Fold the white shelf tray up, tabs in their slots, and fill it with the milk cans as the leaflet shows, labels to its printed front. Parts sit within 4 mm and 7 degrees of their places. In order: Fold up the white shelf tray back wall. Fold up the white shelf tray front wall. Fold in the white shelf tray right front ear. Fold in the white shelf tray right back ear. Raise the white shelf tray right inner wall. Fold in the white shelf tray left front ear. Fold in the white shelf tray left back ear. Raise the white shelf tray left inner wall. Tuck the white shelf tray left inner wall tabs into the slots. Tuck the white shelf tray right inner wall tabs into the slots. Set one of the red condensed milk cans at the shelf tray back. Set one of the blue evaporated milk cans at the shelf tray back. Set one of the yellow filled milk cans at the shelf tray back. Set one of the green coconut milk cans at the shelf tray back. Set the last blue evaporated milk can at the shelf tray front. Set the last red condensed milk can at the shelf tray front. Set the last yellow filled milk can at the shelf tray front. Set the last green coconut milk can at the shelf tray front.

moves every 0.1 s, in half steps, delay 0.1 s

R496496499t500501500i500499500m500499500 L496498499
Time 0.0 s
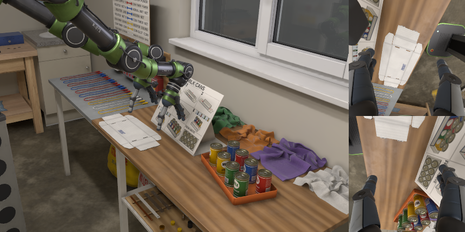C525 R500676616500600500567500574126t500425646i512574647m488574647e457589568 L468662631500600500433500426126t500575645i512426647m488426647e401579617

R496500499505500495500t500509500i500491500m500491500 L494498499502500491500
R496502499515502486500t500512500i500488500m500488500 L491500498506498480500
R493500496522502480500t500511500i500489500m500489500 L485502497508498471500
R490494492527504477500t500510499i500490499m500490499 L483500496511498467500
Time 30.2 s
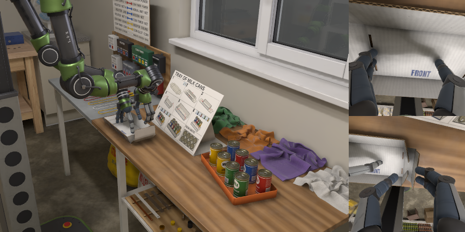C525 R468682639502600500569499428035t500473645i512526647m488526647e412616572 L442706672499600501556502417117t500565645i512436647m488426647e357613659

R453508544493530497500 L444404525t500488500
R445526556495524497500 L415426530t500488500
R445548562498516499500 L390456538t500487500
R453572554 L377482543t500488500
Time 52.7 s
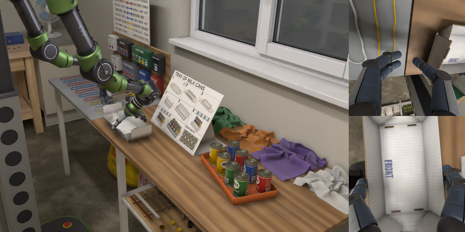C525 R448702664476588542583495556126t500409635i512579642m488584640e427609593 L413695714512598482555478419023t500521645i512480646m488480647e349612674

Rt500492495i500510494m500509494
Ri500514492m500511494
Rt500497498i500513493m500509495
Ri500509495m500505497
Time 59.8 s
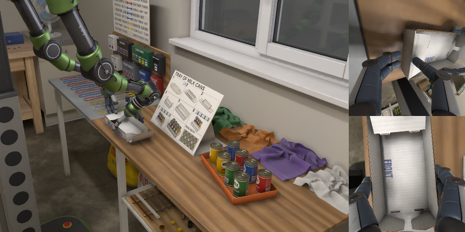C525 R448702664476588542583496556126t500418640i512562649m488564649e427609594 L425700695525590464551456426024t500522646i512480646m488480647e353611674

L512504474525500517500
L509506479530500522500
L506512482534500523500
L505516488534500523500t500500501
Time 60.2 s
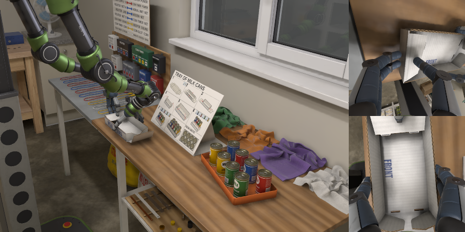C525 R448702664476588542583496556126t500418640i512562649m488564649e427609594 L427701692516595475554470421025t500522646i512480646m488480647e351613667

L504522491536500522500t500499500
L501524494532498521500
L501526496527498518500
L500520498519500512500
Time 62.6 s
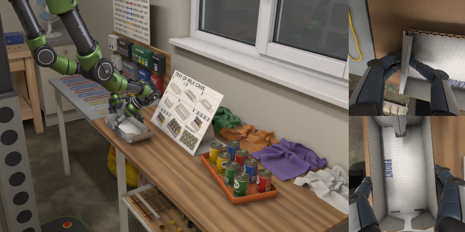C525 R447702664476588542583496556126t500419641i512561649m488564649e427609594 L426707692489598516556520419003t500511641i512491644m488490644e353613661

hold
L496502501490500494500t500490497i500513495m500513495
L496494501483500488500t500497499i500504499m500505499
L496490501475500481500t500501500i500499500m500499500
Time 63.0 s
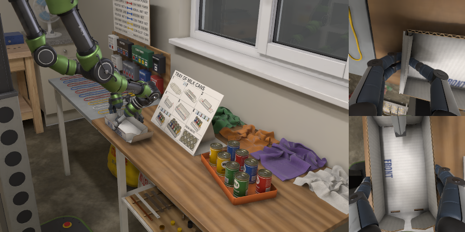C525 R447702664476588542583496556126t500418640i512561649m488563649e427609594 L426707692491599512556515419004t500511642i512490645m488490645e353613662

L496486501473500482500t500502500i500498500m500498500
L498480500480500486500t500502499i500497499m500497499
L500470500t500503499i500496499m500496499
L498458499t500508502i500491501m500491501
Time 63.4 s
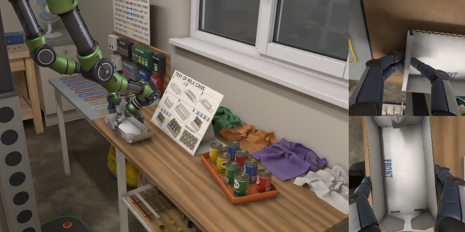C525 R447702664476588542583496556126t500418640i512561649m488563649e427609594 L426704693500600500557500418010t500514642i512487644m488487644e351614662

L496448501t500509503i500491502
L493444506t500506503m500493502
L489450513t500503502i500496501m500496501
L485466522t500502501
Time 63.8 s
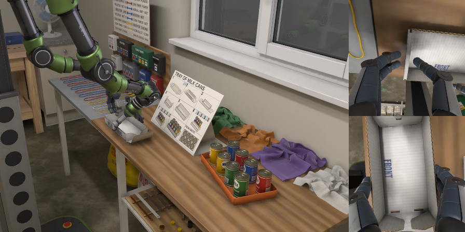C525 R447702664476588542583496556126t500418640i512561649m488563649e427609594 L425696693500600500557500418027t500523645i512479646m488479646e347614661

L481488525
L484508520
L489520513
L495526505
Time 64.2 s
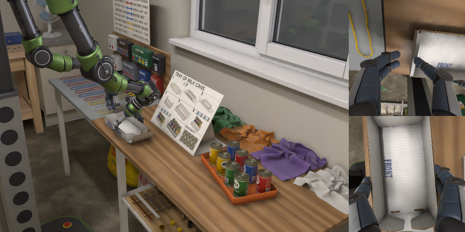C525 R447702664476588542583496556126t500418640i512561649m488563649e427609594 L423696697500600500557500418029t500524645i512478646m488478646e347614661

L498526500
L496526501
Rt500504502
Ri500493502m500498500 Lt500502502
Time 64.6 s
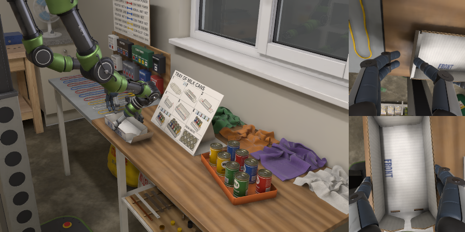C525 R447702664476588542583496556126t500419641i512561649m488563649e427609594 L423697697501600499557498418028t500523644i512478646m488478646e348614662

Rt500504502 L496520501
Ri500492502 Lt500502503
hold
Ri500492501 Lt500503503
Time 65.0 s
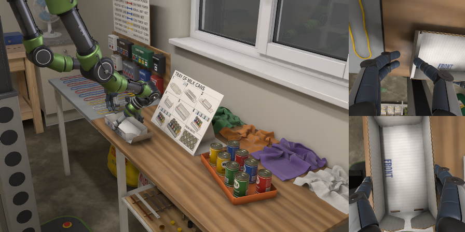C525 R447702664476588542583496556124t500420641i512561650m488562649e427609594 L423697697501600498557498418027t500522644i512478646m488478646e348614662

Rt500513506i500484499m500491499 Lt500504503
R500500502500500500500 Lt500504503
Rt500513506
Lt500505503
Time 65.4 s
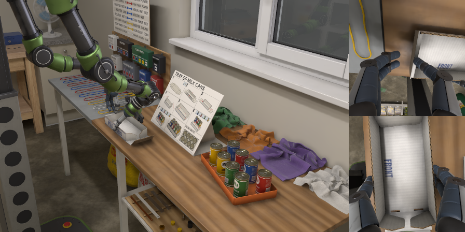C525 R447702664475588541583497556118t500423643i512557648m488558648e428608595 L423697697501600498557498418027t500522645i512478646m488478646e348614663

Rt500511505m500494500
R500500500500500500500 Lt500505503
Lt500506503
hold
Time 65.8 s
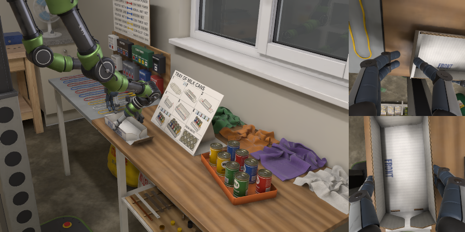C525 R447702664474588540582498557118t500423644i512558648m488558647e429608595 L423696697502600498557498418028t500523645i512478646m488478646e348614663

Lt500506503
Rt500507503i500491501m500495501
Rt500502501i500497500m500499500 Lt500506503
Rt500499500i500501500m500501500 Lt500507503
Rt500498499i500502500m500502500
Rt500497499i500503500m500503500
R500502502t500497498i500505500m500506500
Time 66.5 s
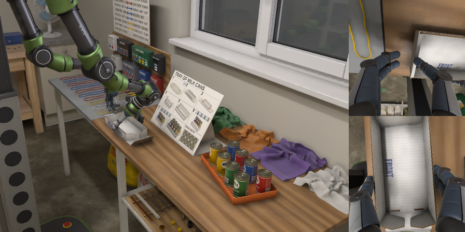C525 R447702664474588541583498556123t500420643i512560648m488560647e428608595 L423696697502600498557498418028t500523645i512478646m488478646e348614663

Rt500492496i500516498m500515498 Lt500507503
Rt500493495i500515497m500515497 Lt500508503
Rt500497498i500511497
Rt500503501i500505498
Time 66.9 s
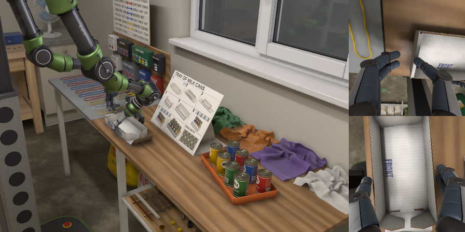C525 R447702664475588541583497556126t500413639i512575646m488574646e428608595 L423696697502600498557498418028t500523646i512478646m488478646e348614663

R500496502t500507504m500502499
R500486500501500498500t500507504 Lt500508503
R500470500m500501500
R500450498501500498500
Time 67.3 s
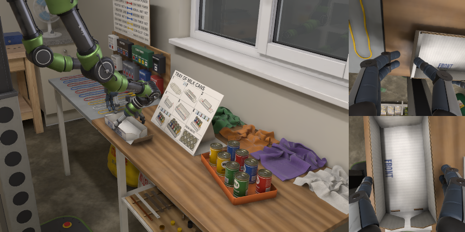C525 R447701664476588541583497556126t500420642i512578645m488577644e427609593 L423696697502600498557498418028t500523646i512478646m488478646e348614663

R500440500
R500454500
Lt500509502
hold
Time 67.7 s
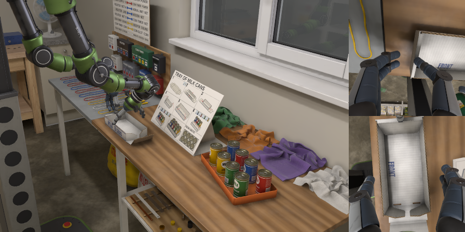C525 R447693663476588542583495556126t500421643i512578645m488578644e423611589 L423696697502600498557498418028t500524646i512478646m488478646e348614663

hold
hold
Lt500507503
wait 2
R500500502
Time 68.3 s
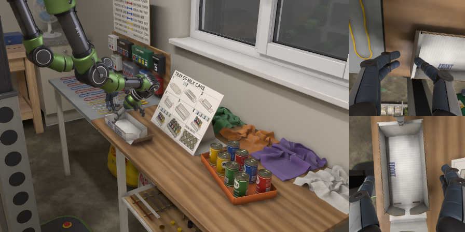C525 R447692664476588542583496556126t500421643i512578645m488578644e423611589 L423697697501600498557498418029t500524645i512478646m488478646e348614663

hold
Lt500507503
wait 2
R506500492496512501500t500503502i500495502m500495502 L496510499
R513500485492524502500t500510502i500488502m500488502 L496496499
R519498477486538503500t500510502m500488502 L496486499
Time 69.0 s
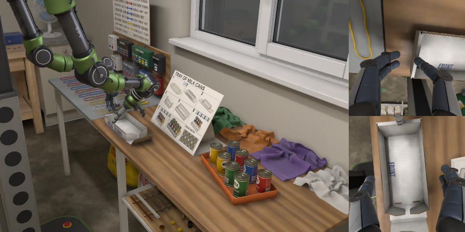C525 R448692663478588541586497552126t500424644i512573646m488574646e423612588 L423696698501600499557498418031t500526647i512478646m488478646e348614662

R520498471484546504500t500511501i500489501m500489501 L499478494
R521494466482552504500t500513500i500488500m500488500 L509478479507500504500t500503500
R520494462482554504500t500512500i500488500m500489500 L520484464510500506500t500496498
R520492464481556507500t500512500i500489500m500489500 L525490459t500494497
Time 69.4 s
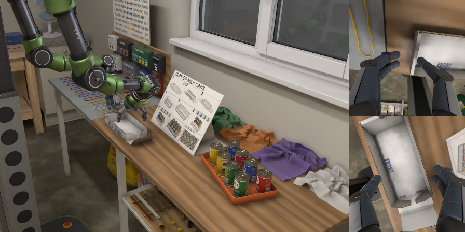C525 R452692658487592537597503526101t500440645i512558647m488558647e419614582 L424693695499600502557502418035t500530648i512478646m488478646e347615660

R518492465481556507500t500512500i500488500m500489500 L524494462t500494498
R517492469481556507500t500512500i500488500m500488500 L523498468
R513492470481556505500t500512500i500488500m500489500 L521500468
R512490473481556505500t500512500i500488500m500488500 L523500466
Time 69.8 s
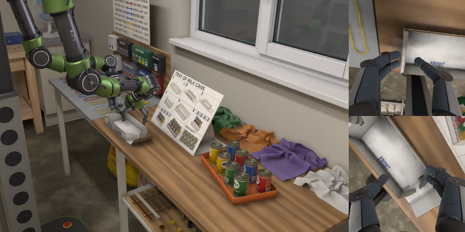C525 R456690653495595530599508493074t500454645i512545647m488545647e416615577 L428693689497600504557504418029t500524646i512478646m488478646e348615659

R510490473481556505500t500512500i500488500m500488500 L522502464
R511488475481556505500t500512500i500488500m500488500 L522506464
R509488477481556505500t500512500i500488500m500488500 L519512467
R509488479481556505500t500512500i500488500m500488500 L515524470
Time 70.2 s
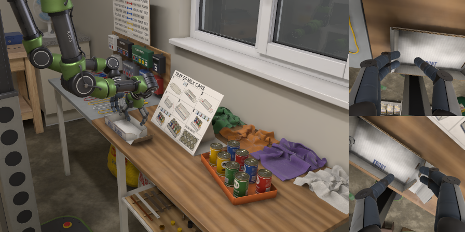C525 R458689648500598519592508461047t500468646i512531647m488532647e412616574 L432694684497600504557504418029t500524646i512478646m488478646e349614659

R508488482481556505500i500492500 L508540473
R507486484481556505500t500507498i500494499m500494499 L504558481
R507486484481556507500t500503500i500497500m500497500 L500568490
R511488479483552506500t500506499i500495499m500495499 L499564496
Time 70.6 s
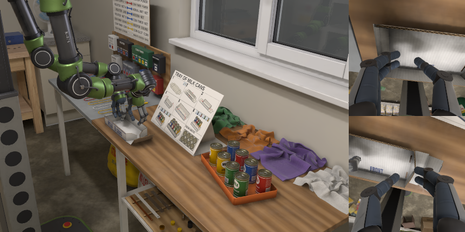C525 R459687645501600508574504433029t500477645i512523646m488523646e409616571 L434702680497600503557504418029t500524646i512478646m488478646e352614659

R520492471487548505500t500513496i500489497m500489497 L498552499
R529496456493534504500t500501500i500498500m500498500 L498538499
R535502447497520505500t500507498i500493499m500493499 L496530499
R540506441501508504500t500494503i500504502m500504502
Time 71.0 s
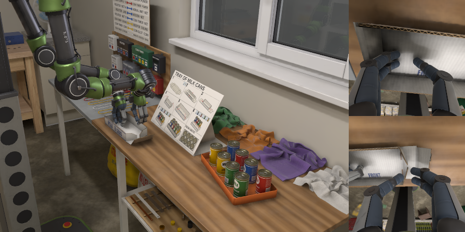C525 R463686638499600502557502418016t500483644i512517645m488517646e408616570 L434707680499600502557503418026t500521644i512478646m488478646e355613661

R543508440503502503500m500503501 Lt500504502
R544508442505500503500 Lt500505503i500499501m500499501
R544510442505500503500
R544512442505500505500t500499500 Lt500500501i500502500m500502500
